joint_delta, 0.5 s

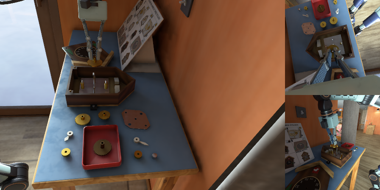R joints -8 68 67 67 -66 100 -14, 510 279 148, -5 -38 -92, -99 15 0, 11. Torso joints 363. Camera 426 -377 540, 32 68 -66, 94 -32 13

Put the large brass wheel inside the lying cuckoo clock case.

R491535470506494457529489
